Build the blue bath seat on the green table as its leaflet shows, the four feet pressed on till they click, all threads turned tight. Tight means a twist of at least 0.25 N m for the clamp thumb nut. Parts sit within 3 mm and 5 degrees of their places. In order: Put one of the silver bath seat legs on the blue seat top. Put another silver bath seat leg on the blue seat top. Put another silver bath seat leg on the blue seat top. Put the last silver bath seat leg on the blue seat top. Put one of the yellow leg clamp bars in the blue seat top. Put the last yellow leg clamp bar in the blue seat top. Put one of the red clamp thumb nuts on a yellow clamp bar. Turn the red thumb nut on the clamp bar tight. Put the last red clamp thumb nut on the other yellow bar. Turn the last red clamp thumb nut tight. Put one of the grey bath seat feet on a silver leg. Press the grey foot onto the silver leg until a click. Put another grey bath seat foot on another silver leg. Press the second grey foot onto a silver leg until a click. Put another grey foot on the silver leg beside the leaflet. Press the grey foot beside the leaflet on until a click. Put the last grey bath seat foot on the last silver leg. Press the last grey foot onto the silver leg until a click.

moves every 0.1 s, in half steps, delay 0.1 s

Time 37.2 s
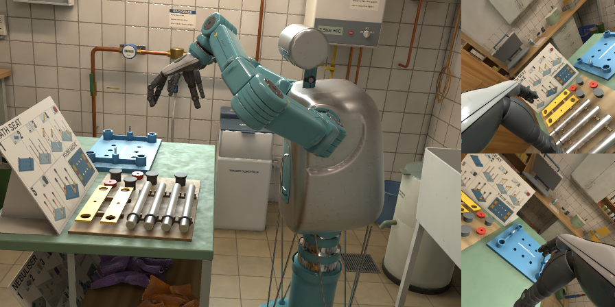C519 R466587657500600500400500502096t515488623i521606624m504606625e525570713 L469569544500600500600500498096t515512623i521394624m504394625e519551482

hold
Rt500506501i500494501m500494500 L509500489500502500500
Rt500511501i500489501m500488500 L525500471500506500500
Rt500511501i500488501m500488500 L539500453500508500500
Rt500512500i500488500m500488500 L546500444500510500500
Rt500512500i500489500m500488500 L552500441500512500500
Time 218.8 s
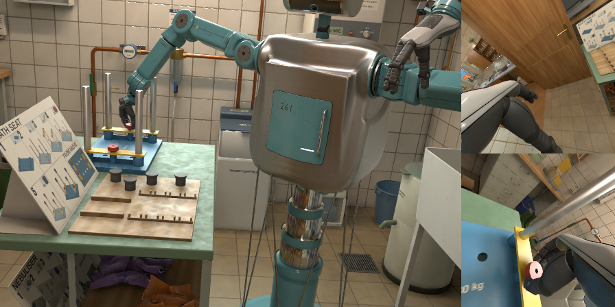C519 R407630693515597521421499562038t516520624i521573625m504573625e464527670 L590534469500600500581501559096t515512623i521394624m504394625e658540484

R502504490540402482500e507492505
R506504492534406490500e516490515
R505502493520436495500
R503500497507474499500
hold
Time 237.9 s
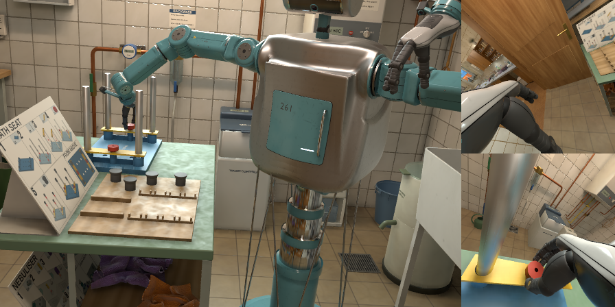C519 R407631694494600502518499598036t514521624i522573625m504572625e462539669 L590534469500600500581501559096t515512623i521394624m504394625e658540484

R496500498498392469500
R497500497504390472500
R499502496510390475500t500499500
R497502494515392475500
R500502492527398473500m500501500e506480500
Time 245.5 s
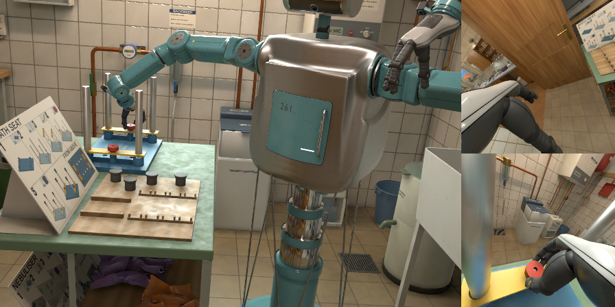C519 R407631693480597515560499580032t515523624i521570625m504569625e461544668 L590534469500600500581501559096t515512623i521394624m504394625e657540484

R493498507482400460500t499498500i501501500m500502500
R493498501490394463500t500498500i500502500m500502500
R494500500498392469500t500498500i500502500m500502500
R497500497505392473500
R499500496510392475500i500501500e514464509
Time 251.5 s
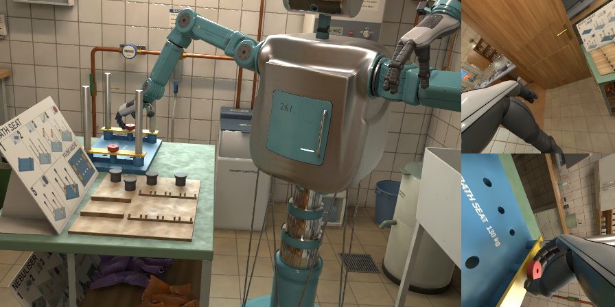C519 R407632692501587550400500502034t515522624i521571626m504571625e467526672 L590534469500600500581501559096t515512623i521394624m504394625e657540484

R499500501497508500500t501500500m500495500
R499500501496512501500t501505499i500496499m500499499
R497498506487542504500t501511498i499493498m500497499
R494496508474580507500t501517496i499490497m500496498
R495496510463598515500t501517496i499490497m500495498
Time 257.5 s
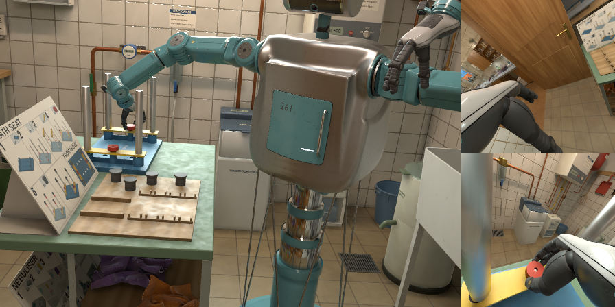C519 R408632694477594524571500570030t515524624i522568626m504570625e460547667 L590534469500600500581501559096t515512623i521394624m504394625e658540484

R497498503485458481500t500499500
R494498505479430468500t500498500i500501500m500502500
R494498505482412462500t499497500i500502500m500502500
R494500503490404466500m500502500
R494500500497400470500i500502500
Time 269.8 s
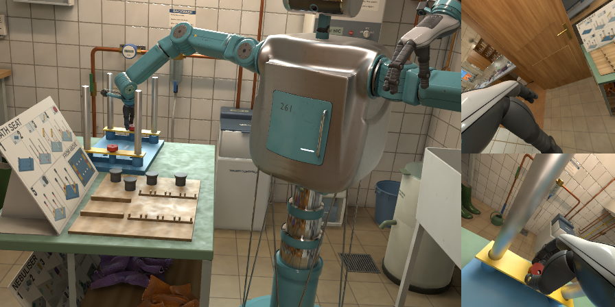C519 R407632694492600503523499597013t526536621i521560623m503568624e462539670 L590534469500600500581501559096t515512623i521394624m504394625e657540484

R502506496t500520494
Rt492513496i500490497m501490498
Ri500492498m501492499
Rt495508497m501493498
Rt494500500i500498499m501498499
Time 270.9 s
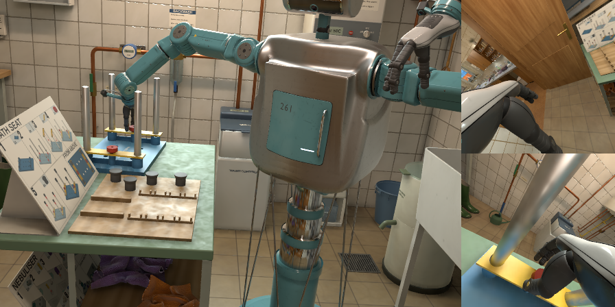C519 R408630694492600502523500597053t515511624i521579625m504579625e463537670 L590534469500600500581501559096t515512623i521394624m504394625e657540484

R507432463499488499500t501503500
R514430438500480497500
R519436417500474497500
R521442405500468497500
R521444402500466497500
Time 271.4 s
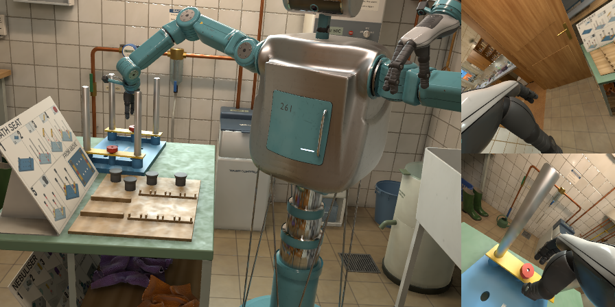C519 R411613679493600501508499600052t515513624i521580625m504580625e469522672 L590534469500600500581501559096t515512623i521394624m504394625e657540484

R520446400500466497500
R517446400500464497500
R511446400500462497500
R507448401500462497500
R503452405500462497500e492510497
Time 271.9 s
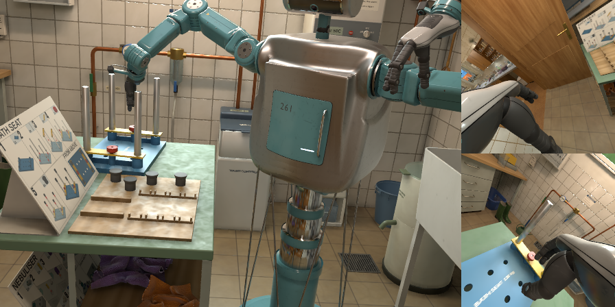C519 R415598653495600501475498597052t515513624i521580625m504580625e470517672 L590534469500600500581501559096t515512623i521394624m504394625e657540484

R498454412502460496500
R490458422500460497500
R485468427499460496500
R483486426500460497500
R485506424500462497500
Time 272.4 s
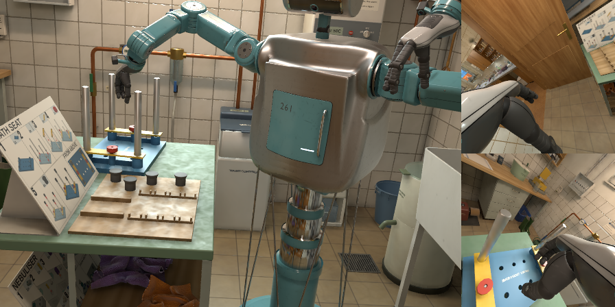C519 R412588629498600500439498579052t515513624i521580625m504580625e466523669 L590534469500600500581501559096t515512623i521394624m504394625e657540484

R491536419500464497500
R498564418500468497500
R505584422500474500500
R509592430500480500500
R513594434500484500500
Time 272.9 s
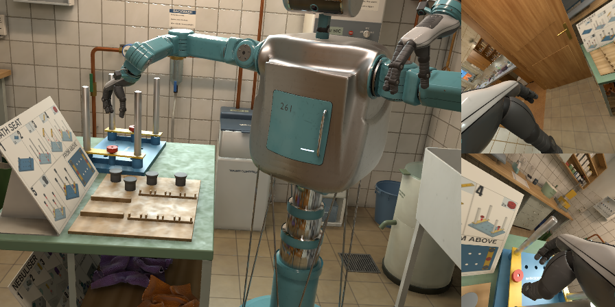C519 R412602610500600500421499561052t515513624i521580625m504580625e458555662 L590534469500600500581501559096t515512623i521394624m504394625e657540484

R515596437500486500500
R516594444500488500500
R515586451499490501500
R513570461499494501500
R511554471500496500500e505530476
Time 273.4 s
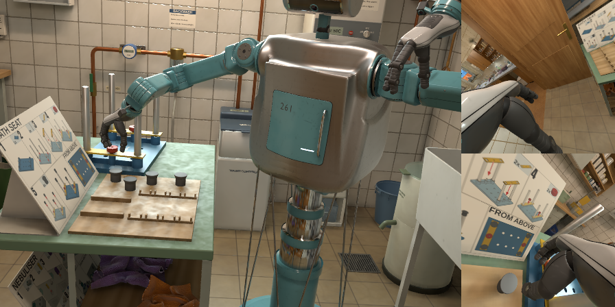C519 R415625596500600501415500552052t515513624i521580625m504580625e459576651 L590534469500600500581501559096t515512623i521394624m504394625e657540484

R506532483
hold
R500502500
hold
hold
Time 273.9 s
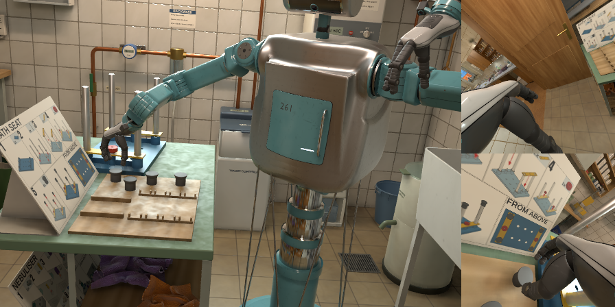C519 R416631593500600501414500551052t515513624i521580625m504580625e460578649 L590534469500600500581501559096t515512623i521394624m504394625e658540484

R501518501497498500500
R503534500
R503540500
R500534500
R500522500
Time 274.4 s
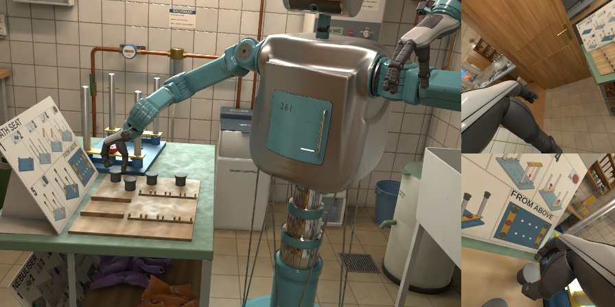C519 R417639593500600500414500550052t515513624i521580625m504580625e461581649 L590534469500600500581501559096t515512623i521394624m504394625e658540484

hold
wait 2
Rt500505500i500495500m500495500
hold
Rt500505500i500495500m500495500
Rt500504500i500495500m500495500
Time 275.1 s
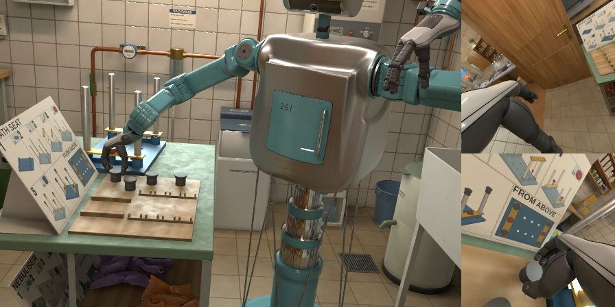C519 R417639593500600500414500550044t515517624i521576625m504576625e461581649 L590534469500600500581501559096t515512623i521394624m504394625e658540484

Rt500504500i500495500m500496500
Rt500504500i500495500m500495500
Rt499500500i500495500m500495500
Ri500499500m499500500
Rt500505499i500498499m500500499
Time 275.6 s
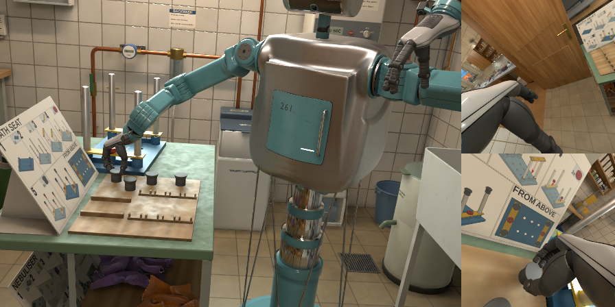C519 R417639593500600500414500550037t515518624i521570625m504571625e461581649 L590534469500600500581501559096t515512623i521394624m504394625e658540484

Rt501511498i500497499m500500499
Rt501512498i500495499m500498499
Rt501510499m500497500
R500490500i499493499m500496499
R500472500m500495499
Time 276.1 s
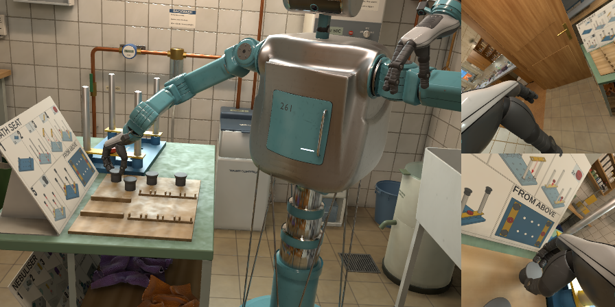C519 R417638593500600500414500550035t515521624i521570625m504571625e461581649 L590534469500600500581501559096t515512623i521394624m504394625e658540484

R499448501t501510499i500492499
R498426504
R495410510500504500500
R491398517500506500500
R489394524501506499500
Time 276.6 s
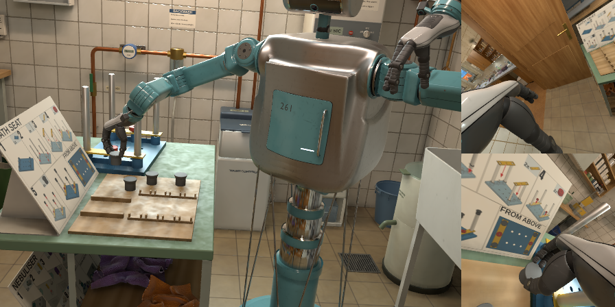C519 R416619595500600499415500552034t515521625i522569626m504570625e458573652 L590534469500600500581501559096t515512623i521394624m504394625e658540484

R486392526501508499500e484444515
R483394529501508499500e482432513
R479394533500510500500e487430515
R476400536500510500500e492440515
R474410537500508500500e497442514
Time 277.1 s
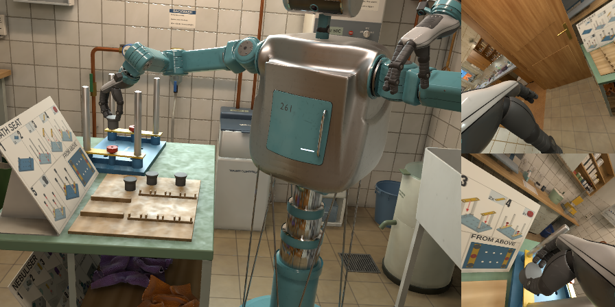C519 R411591603500600500419500559034t515521625i522569626m504570625e455556656 L590534469499600500581501559096t515512623i521394624m504394625e657540484

R473420536500508500500e499444514
R476436530500506500500e501452513
R479452527500506500500e501464510
R478460526500506500500e501476507
R478458526500506500500e501476504 Le501500499
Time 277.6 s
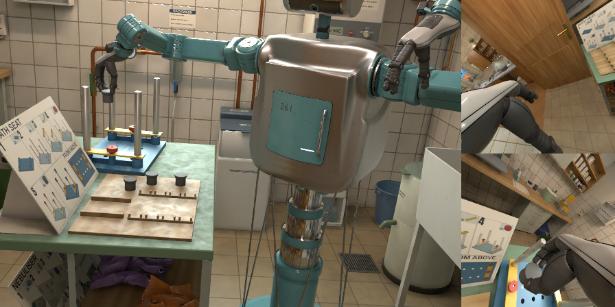C519 R405575611500600499423500564034t515521625i522569626m504570625e455545659 L590534469500600500581501559096t515512623i521394624m504394625e657540484

R467450538500506500500
R451440553500508500500
R438444565500510500500
R429452571501510501500t501511497i499494498
R426466576501510501500
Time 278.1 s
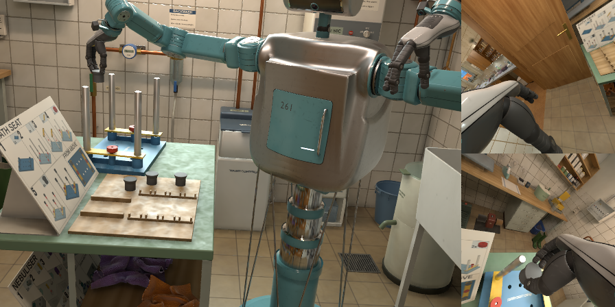C519 R392561625501600499428501569034t515521625i522569626m504570625e455542658 L590534469500600500581501559096t515512623i521394624m504394625e657540484

R426476579501510501500
R429486585501510501500
R434492591500512503500
R451500597500514503500
R467504603503514503500
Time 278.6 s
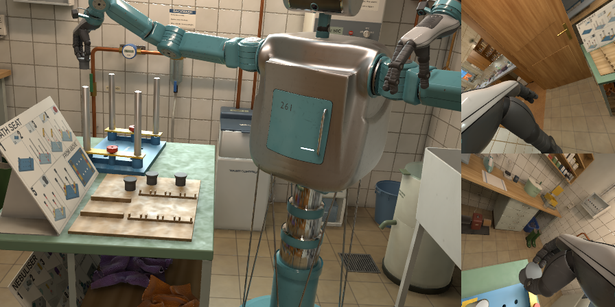C519 R375558649501600499436502577034t515521624i521570625m504570625e452541654 L590534469499600500581501559096t515512623i521394624m504394625e657540484

R488508609503514503500
R507514611503514503500
R525518607501514501500
R538520601501514501500e544500571
R546520591501514501500e549498571 Le503498500
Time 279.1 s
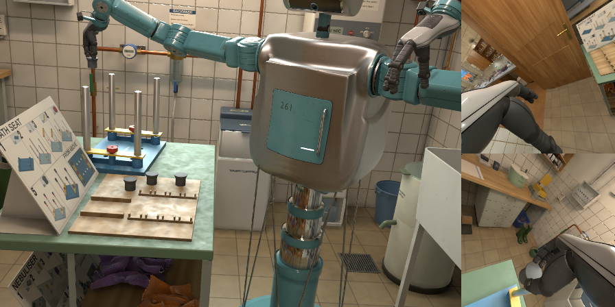C519 R379562677500600500446500584034t515521624i521570625m504570625e460540666 L590534469499600500581501559096t515512623i521394624m504394625e657540484

R550520581500512500500e550504566
R547518566497510500500e540518550
R539516551497508500500e530518535
R521510529e519510521 Le499502499
R509504513
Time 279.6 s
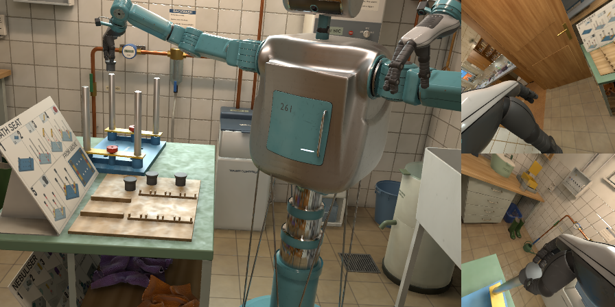C519 R389566692500600499453501588034t515521624i521570625m504570625e470543678 L590534469499600500581501559096t515512623i521394624m504394625e658539485

R503502503501500499500
hold
hold
hold
hold
R497510500
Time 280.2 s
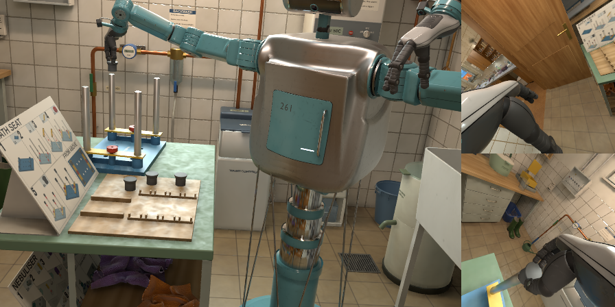C519 R389567693500600500453500588034t515521624i521570625m504570625e470543678 L590534469500600500581501559096t515512623i521394624m504394625e658540484

R496522498
R497528500
R500526500
R500524500
R500522500
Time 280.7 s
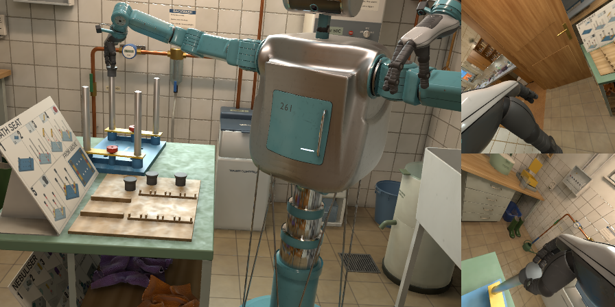C519 R389573692500600500453500588034t515521624i521570625m504570625e471543679 L590534469500600500581501559096t515512623i521394624m504394625e658540484

hold
R500504500
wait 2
Rt500506500i500497500m500498500
R500498500t501500500i500499500m500499500
R501488499t500499500i500501500m500501500
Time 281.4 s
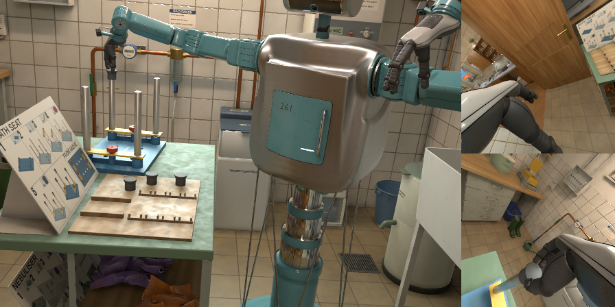C519 R389574692500600500453500588035t515520624i521570626m504571625e472543680 L590534469500600500581501559096t515512623i521394624m504394625e658540484

R502478496t500499500i500502500m500502500
R508482485t500498500i500503500m500503500
R514492474t500494500i500507500m500507500
R514504477t500496500
R509512483i500505500
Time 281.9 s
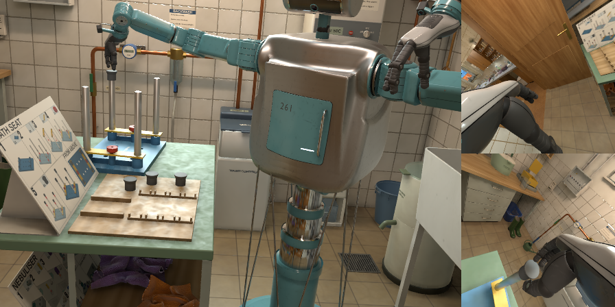C519 R391571688500600500453500588046t516515624i521577625m504577625e472543680 L590534469500600500581501559096t515512623i521394624m504394625e658540484

R506518492
R502520496
R500520500m501501500
R500524500
R499510501
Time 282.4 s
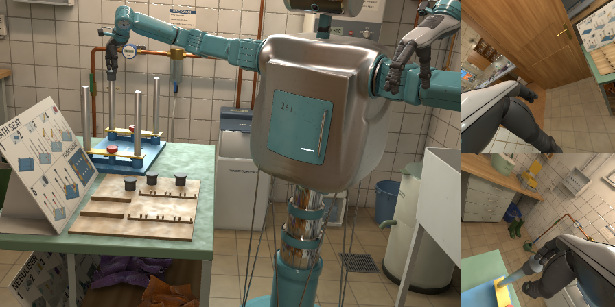C519 R392574687498600501453498588049t516515624i521579625m504579625e473544681 L591534469499600500581501559096t515512623i521394624m504394625e658540485

R498492504
R491488514
R488488522
R488498525
R489510521
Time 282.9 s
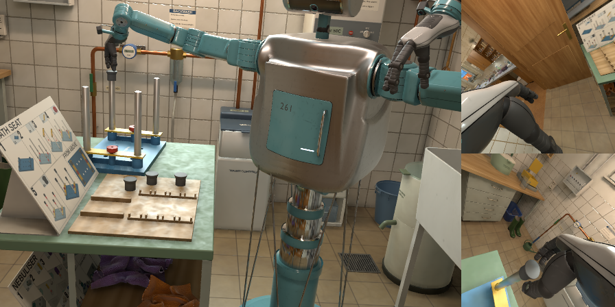C519 R390572691500600500453500588049t516515624i521579625m504579625e472543680 L590534469499600500581501559096t515512623i521394624m504394625e658540484

R492526512
R496532504
R500522500
hold
hold
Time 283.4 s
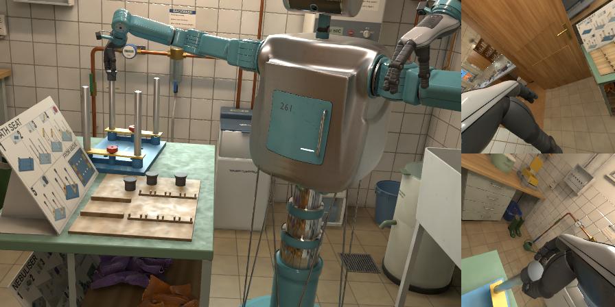C519 R389578692500600500453500588049t516515624i521579625m504579625e472543680 L590534469500600500581501559096t515512623i521394624m504394625e658540484

hold
Rt500505500i500495500m500495500
hold
Rt499505500i500495500m500495500
Rt499504500i500495500m500495500
Rt500499500i500495500m500495500
Ri500495500m500495500
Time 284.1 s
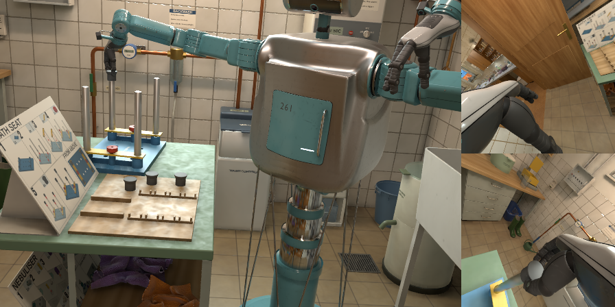C519 R389577692500600500453500588037t515520625i521572626m505572625e472543680 L590534469500600500581501559096t515512623i521394624m504394625e658540484

Rt500501500i500499500m499500500
R500500500t500508499i500496499m500499499
Rt501514498i500493498m500497499
Rt501517496i499490497m500495498
R500498500t501515497
R500494500t501516497i499490498m500494499
R500492500
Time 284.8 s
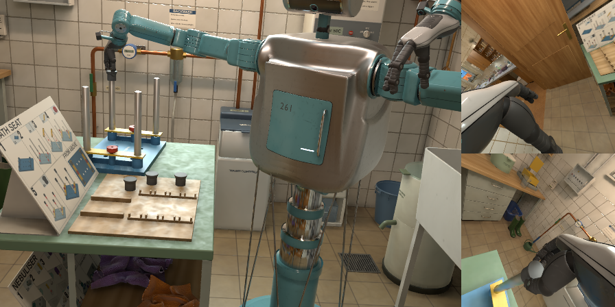C519 R389578692500600500453500588033t515522624i521569625m504570625e472543680 L590534469500600500581501559096t515512623i521394624m504394625e658540484

R500490500
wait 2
Rt501512497i500492498m500496498
Rt500504499i500497499m500499499
Rt500499500i500501500m500501500
R503490500t500499500i500502500m500501500
R501474499t500499500i500502500m500502500
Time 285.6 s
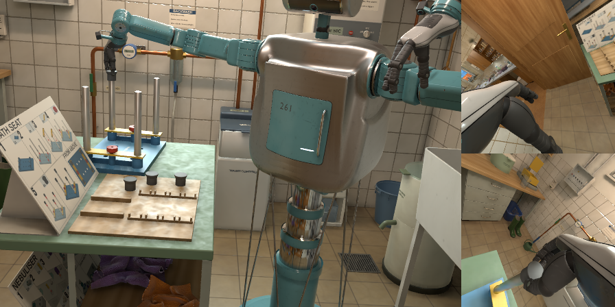C519 R389576692500600500453500588038t515518625i521571626m504571626e472543680 L590534469500600500581501559096t515512623i521394624m504394625e658540484

R502460496500498500500t500499500i500502500m500502500
R500454476500492500500t500496500i500506500m500506500
R499458449500486500500t500494500i500509500m500509500
R500470421500476500500m500507500e490506493
R507484401500470500500t500498500
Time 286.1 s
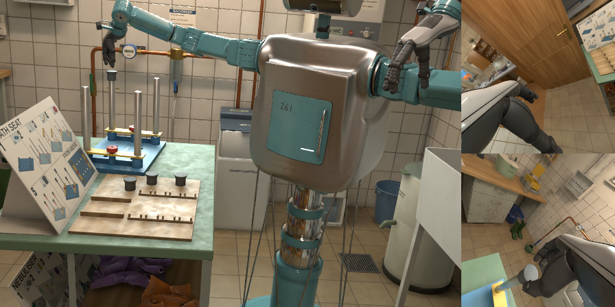C519 R389566683500600500444500583051t515514625i521579626m504580626e470543678 L590534469500600500581501559096t515512623i521394624m504394625e658540484

R517502392501466499500
R527516391501466499500
R534528392499468499500
R538534394499470499500
R541540397499470499500
